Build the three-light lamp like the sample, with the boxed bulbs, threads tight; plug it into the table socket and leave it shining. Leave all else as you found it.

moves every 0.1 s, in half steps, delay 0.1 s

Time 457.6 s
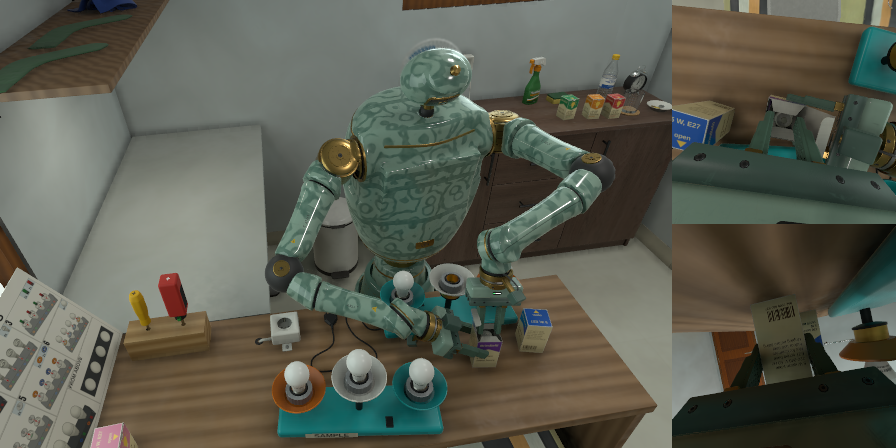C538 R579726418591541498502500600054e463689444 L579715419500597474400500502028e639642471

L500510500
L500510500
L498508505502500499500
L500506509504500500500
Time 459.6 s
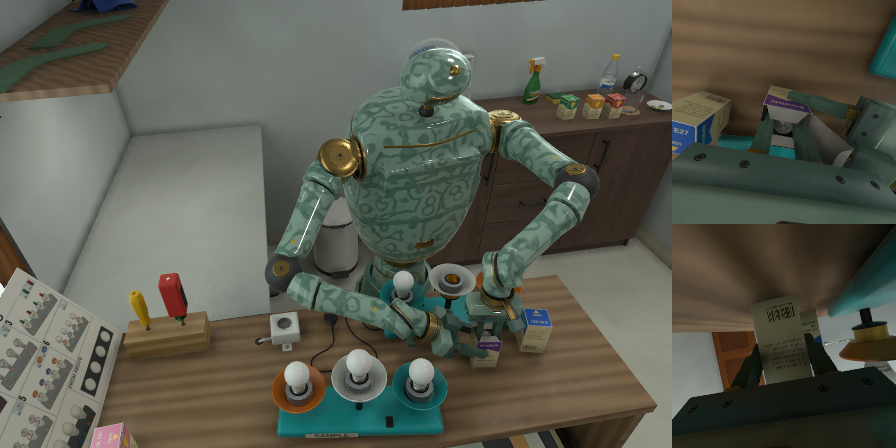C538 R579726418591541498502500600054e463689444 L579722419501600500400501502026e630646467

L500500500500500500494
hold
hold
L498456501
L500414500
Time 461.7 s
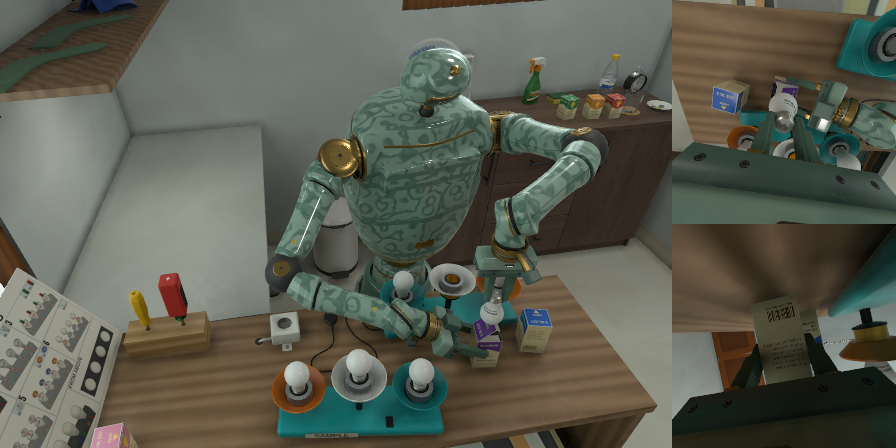C538 R579726418591541498502500600054e463689444 L580689419500600500400500502026e632627471

L526520498
L524526499501500497500
L522528500
L520528499
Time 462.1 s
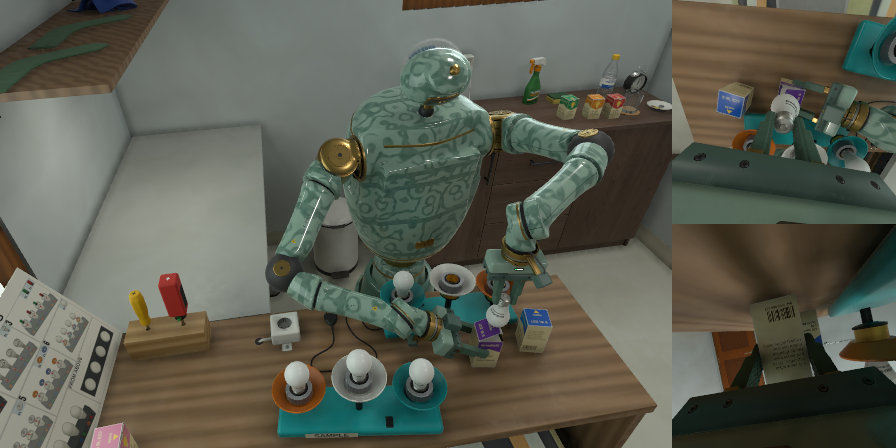C538 R579725418591541498502500600054e463689444 L585694419500600500400500502026e635629472

L509512500
R500500500500500500500 L505508502
L505508502
L507508501
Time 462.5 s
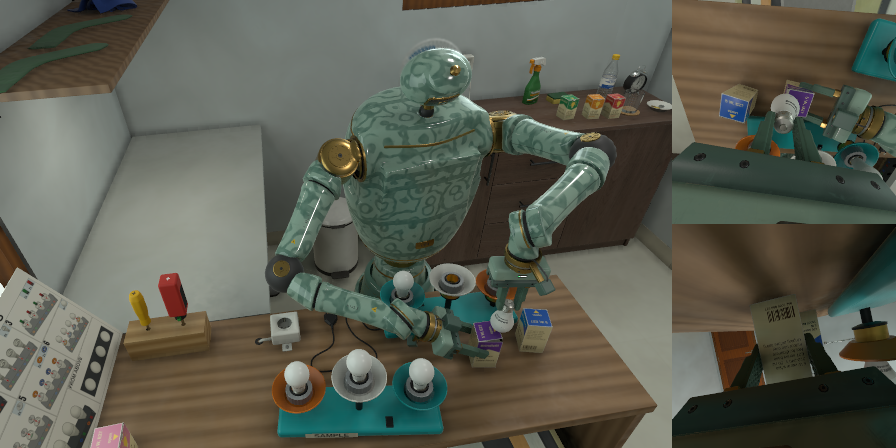C538 R579726418591541498502500600054e463690445 L587696419501600500400501502026e637630472

L506508499
L504508500
hold
hold
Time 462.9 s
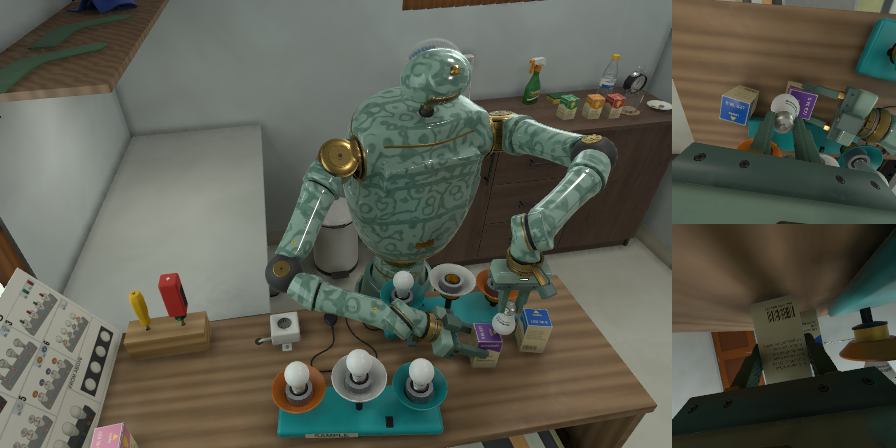C538 R579726418591541498502500600054e463690445 L588698419501600500400501502026e637631472

R499500503
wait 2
L501500502
R500500500500500500518
hold
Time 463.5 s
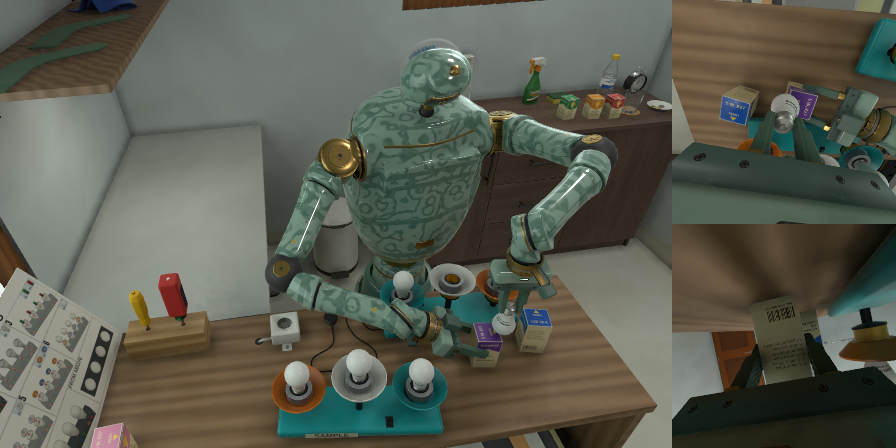C538 R579726418591541498502500600054e463690445 L588698419501600500400501502026e638631472

hold
hold
L498492501501500502500
L497464504505496509500
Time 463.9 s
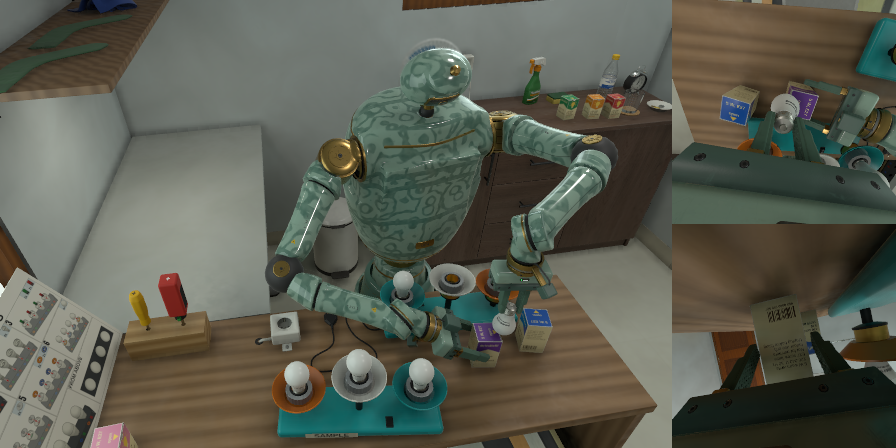C538 R579726418591541498502500600072e463690445 L588698419500600500400500502026e638631472

L496436506508490516500
L497436515514482527500
L497448524519478537500
L498460532520476544500
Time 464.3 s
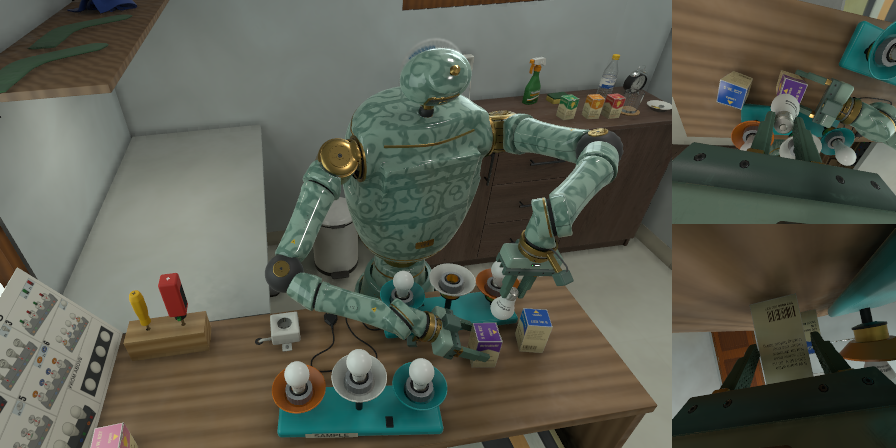C538 R579726418591541498502500600072e463690445 L587685422480598508402481489026e643630475

L501466538518474545500
L503472541516476544500
R496492502 L503474541514476545500
R486454503 L503476541509476545500
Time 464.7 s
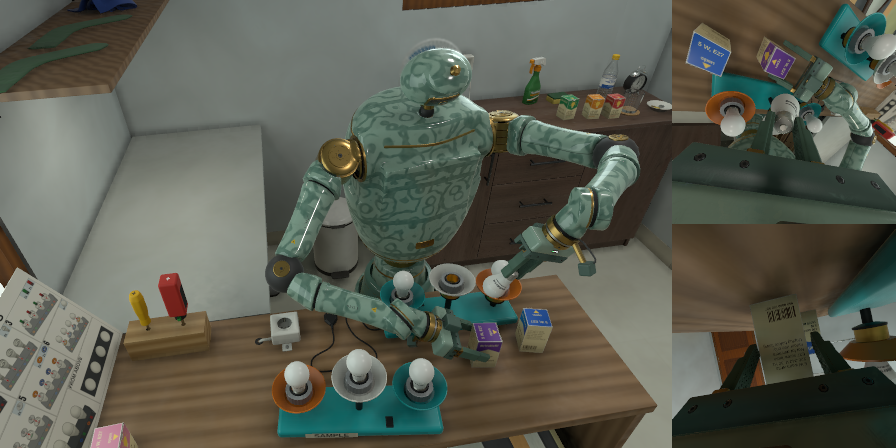C538 R579725418591541498502500600072e462689445 L588679430447584512418453467026e659639483

R476412501 L504478543507476546500
R476386506501494493500 L507480544507476546500
R479378511502486486497 L507480541506476546500
R478374518499482480500 L508480538502474548500
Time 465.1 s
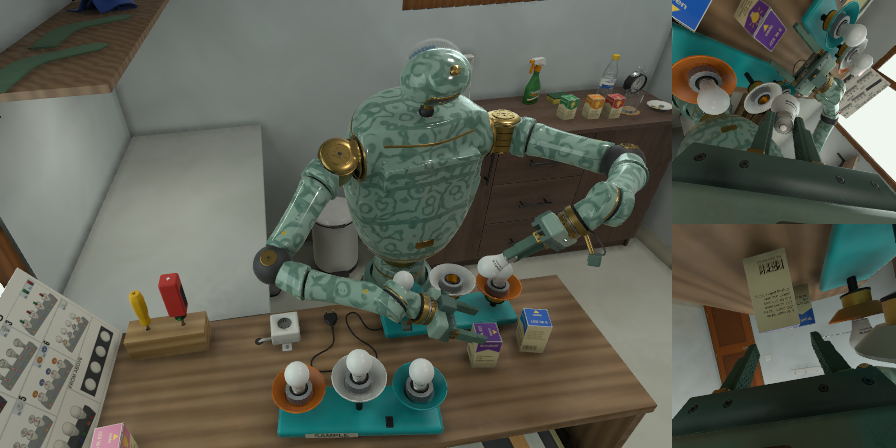C538 R574703419593536502498500600071e455680444 L589674439421561502446431452026e673652498

R478370527500482478496 L509480540499474547500
R475370535502482477500 L511480539497476547500
R473374543504482478500 L511478539494476546500
R472380555504480478500 L512476537494476546500
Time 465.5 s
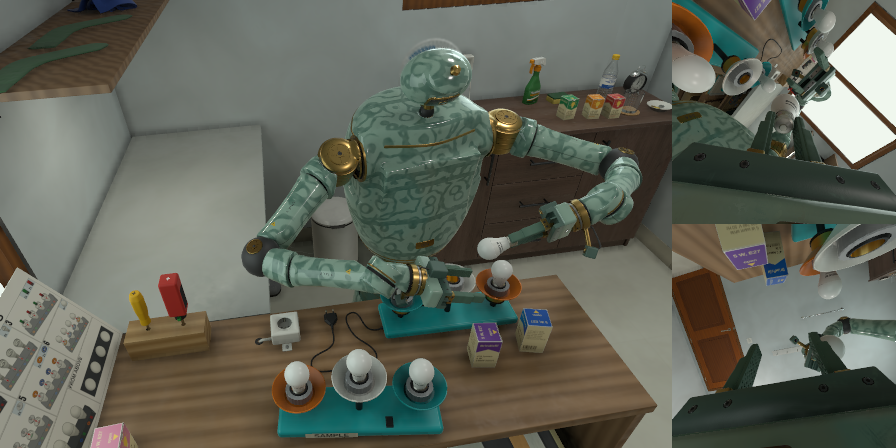C538 R568675426597521515485500599067e449676446 L591670447406529484483417447026e682664517

R475392566503480476500 L513476534491478545500
R498436580506482477500 L510480529491482536500
R520484584507482478500 L507484519492486524500
R534512561504486482500 L505492509496492513500
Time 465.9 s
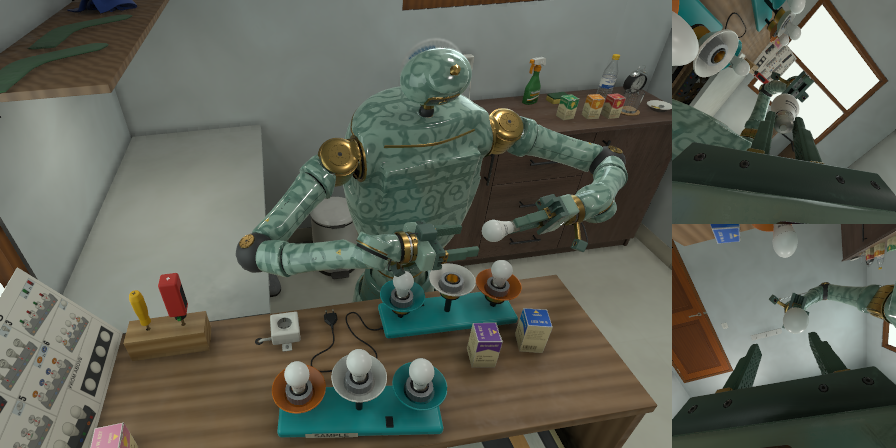C538 R567661442596505528472500596067e448678448 L594665453405503469514413452026e684671532

R537520533504492489500
R524514512502496495500
hold
hold
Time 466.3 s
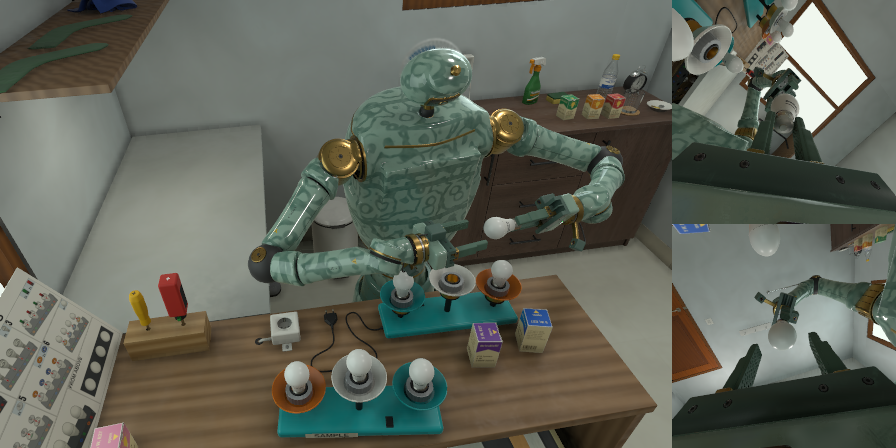C538 R572665446595500532468500595067e453684447 L594665454405500467516413453026e684672533

hold
hold
R530492505498498505494
R557486511497496508492e549468450
R562490516496498506500e550472457
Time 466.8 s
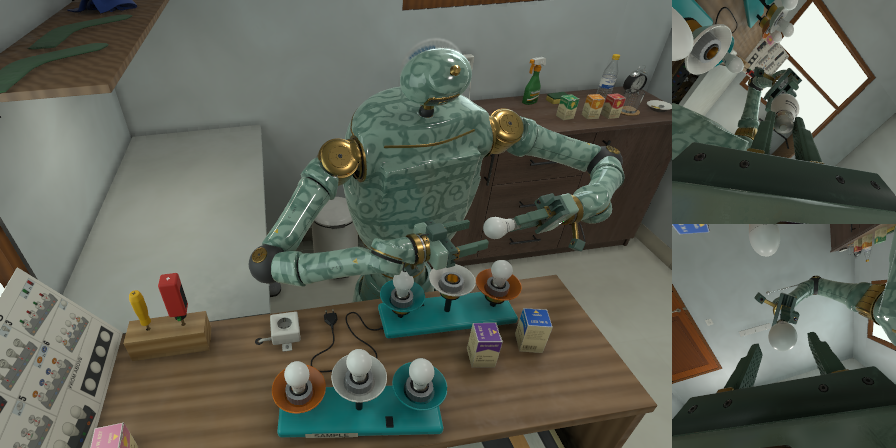C538 R577663447594502533467500594059e458681442 L594665454405500468516413453026e684672533

R550496515
R530498511
R514500506
R506500504
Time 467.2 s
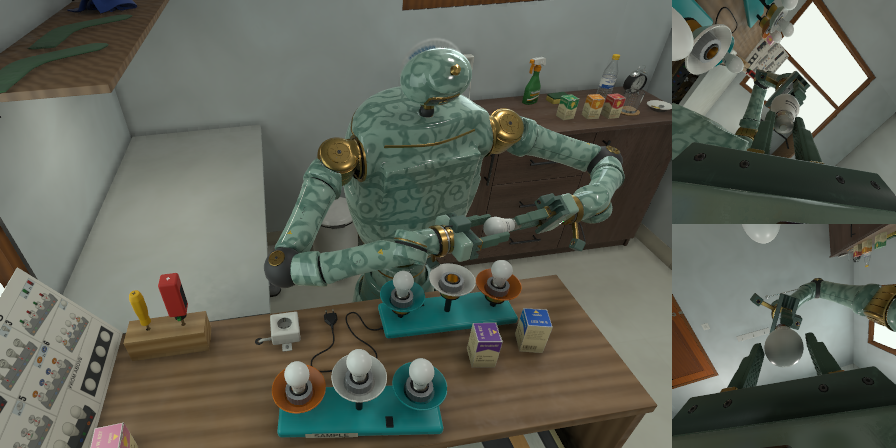C538 R586662450594504533467500594059e465679438 L594665454405500468516413453026e683672533

hold
hold
R498500501500500500486
hold
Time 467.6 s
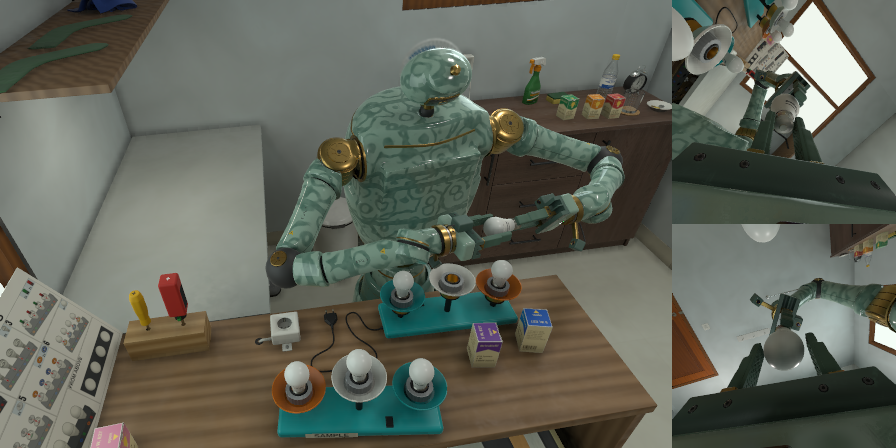C538 R587663450594504533467500594058e465679438 L594665454405500468516413453026e684672533

hold
hold
R500498500500500500495
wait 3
L499498503500500500516
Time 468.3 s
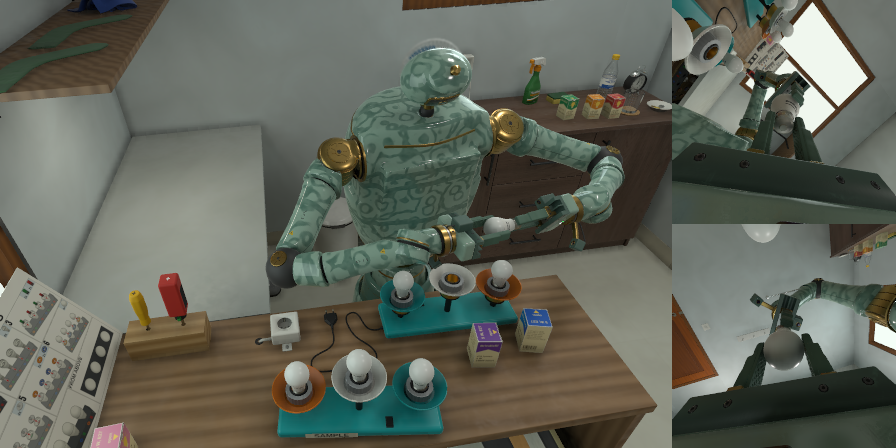C538 R587663450594504533467500594048e465679438 L594665453405500467516413453026e684672533

hold
hold
L500500500
R486498498498496505500 L513500504
R461496490496488513500 L539498514
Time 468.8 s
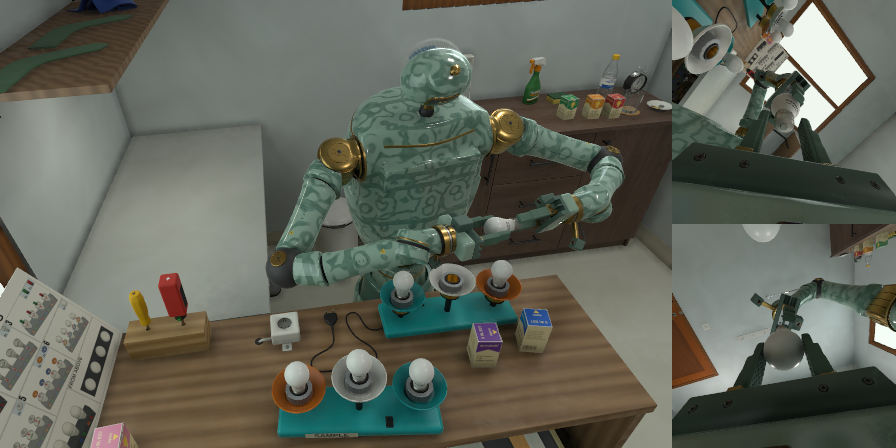C538 R586663450594505534466500594048e464678438 L594665454405500467516413452042e684671535

R453492492490478525500 L543496518
R463490498483470533500 L523498511
R471492501479466538500
R471496501475464540500
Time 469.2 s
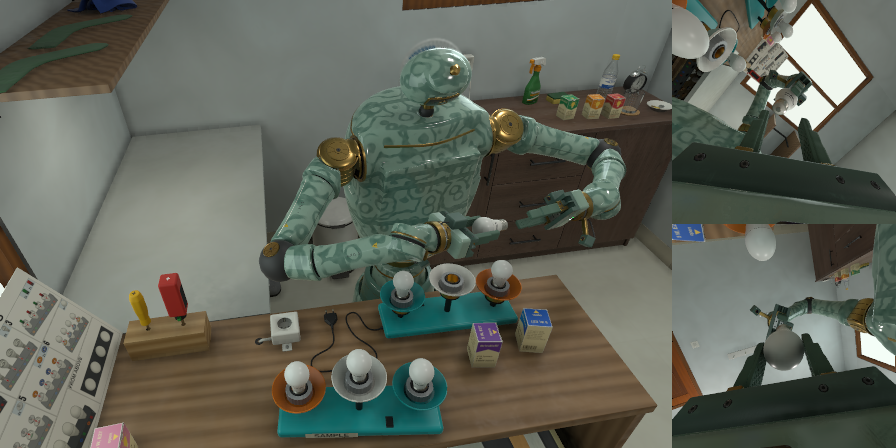C538 R578661449584526548450500587048e465667434 L601664456405500467516414452042e685669540

R468502503473464539500
R468512503470464538500
R470524502468464534500
R474530502466464531500
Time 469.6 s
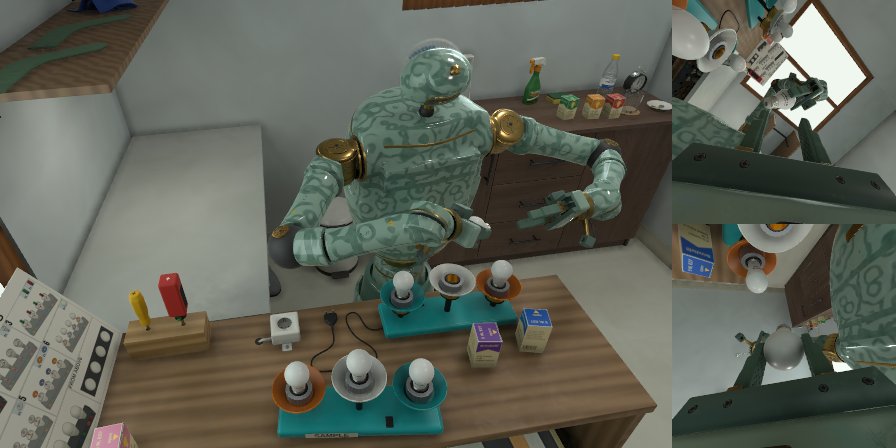C538 R571663449557558558429500570048e473652429 L601664456405500467516414452042e685669539

R478532500464466530500
R479532499463466528500
R483530497461464524500
R486530494459464521500
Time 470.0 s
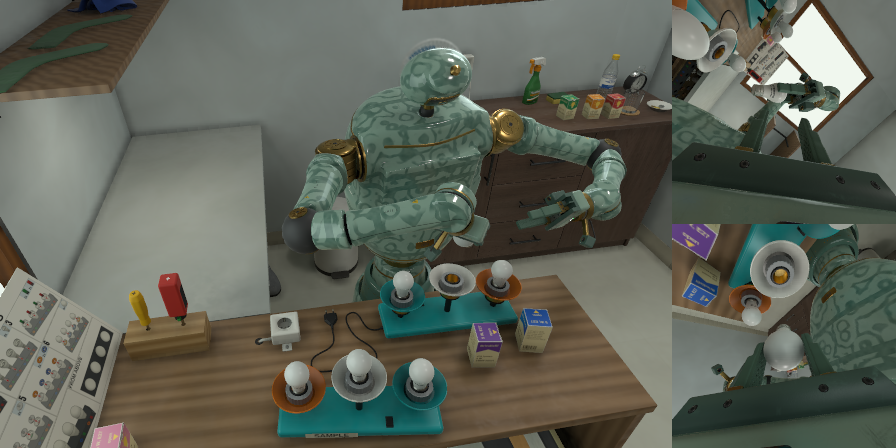C538 R567670449528582550413500549048e483640428 L601664456405500467516414452042e685669539

R487530493457464517500
R489530492456464516500
R491528491457466513500
R493526490457466508500
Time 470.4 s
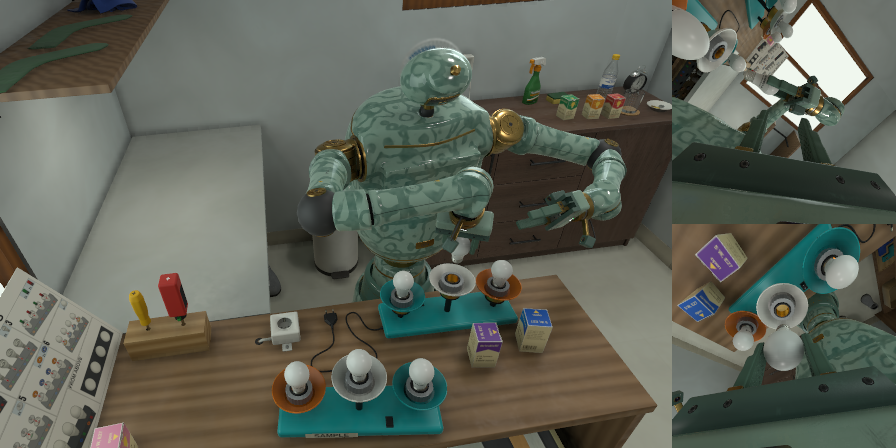C538 R564677447506597525403500523048e490630429 L601664456405500467516414452042e685669539

R495526491462470506500
R497528495472480503500
R499522498485488501500
R500510500 L500500500
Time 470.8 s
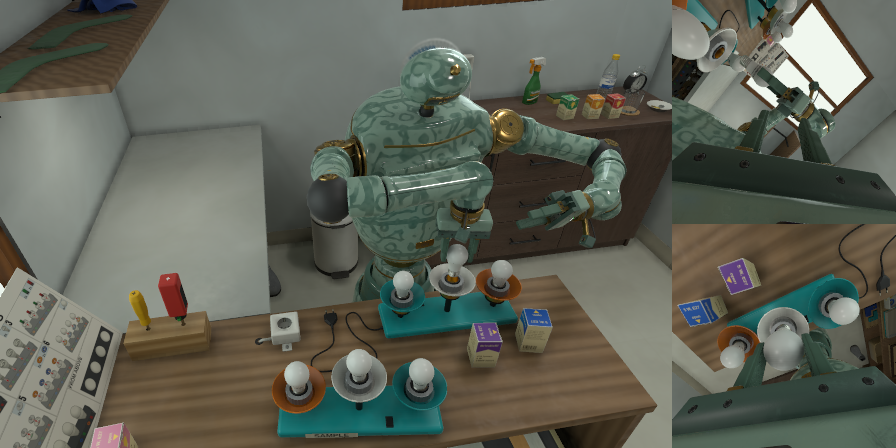C538 R564683445500600501400500504048e493627430 L601664456405500467516414452042e685669539

hold
hold
hold
hold
R506512526
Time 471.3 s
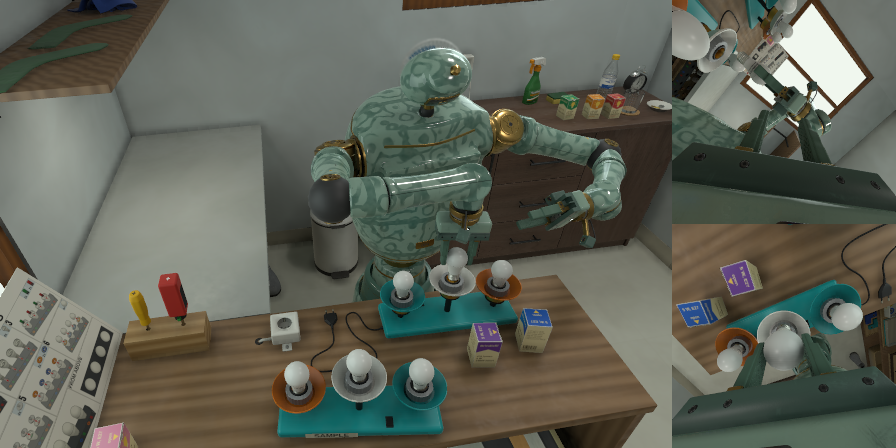C538 R564684445500600500400500503048e493627430 L601665456405500467516414452042e685669539

R514524549
R510526537
R503522514
R499522503
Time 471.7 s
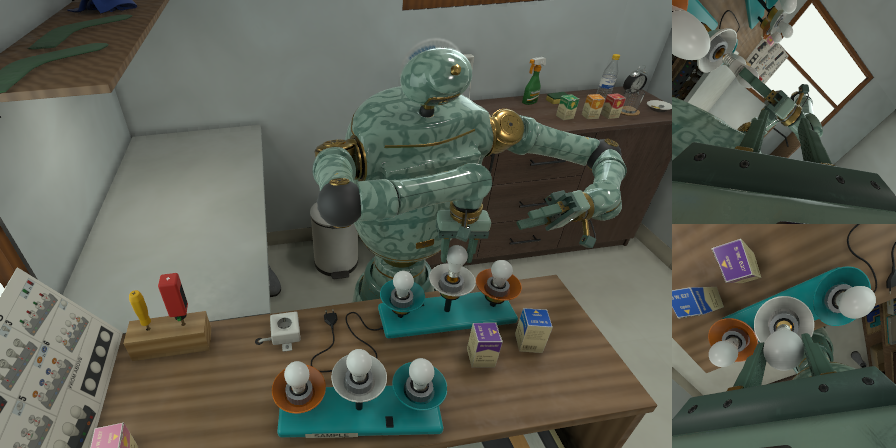C538 R566689452499600500400499503048e497630429 L601665456405500467516414452042e685669539

R500524500
R500520500
R500514500
R498508501
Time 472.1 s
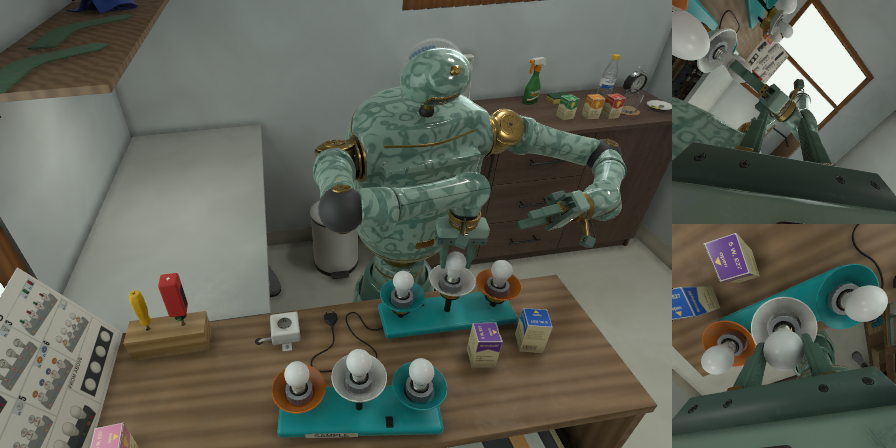C538 R565693452499600500400499503048e498632428 L601665456405500467516414452042e685669539

R501506502
hold
hold
R501506502499544498500
R501506502499588498500
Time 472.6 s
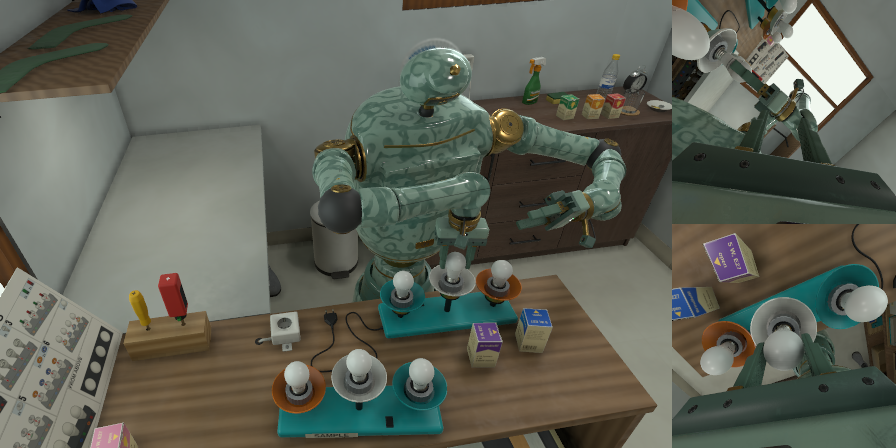C538 R565693452499600500401499516048e498633428 L601665456405500467516414452042e685669539

R501506502499604498500
R501504502499604498500
R501504502498606496500
R501504502498606496500
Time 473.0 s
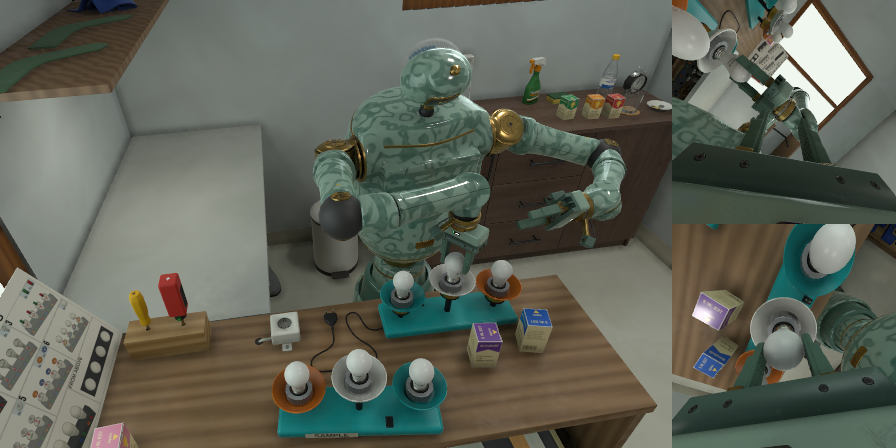C538 R565694452500600500441499581049e498637427 L601665456405500467516414452042e685669539

R501504502497606499500
R501504502497606499500
R501504502497606499500
R501502502497606499500
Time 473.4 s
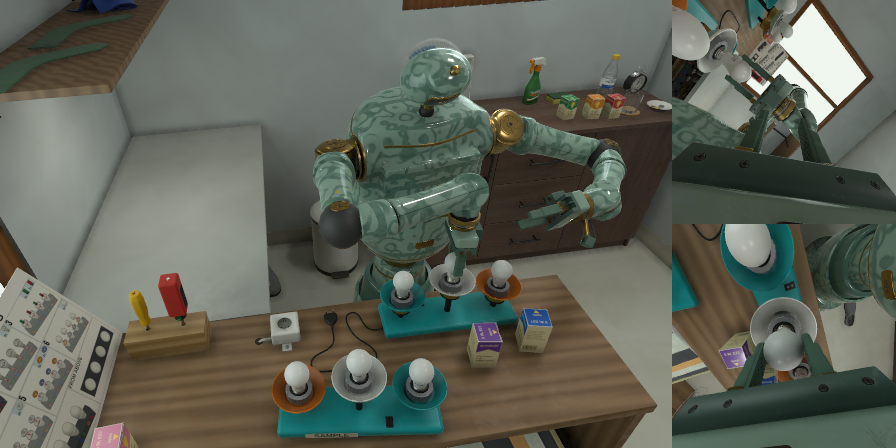C538 R566694452500600500516500599048e498642427 L601665456405500467516414452042e685669539

R501502502498606501500e505534497
R501502502498606501500
R502502504499606498500
R502502504499606498500
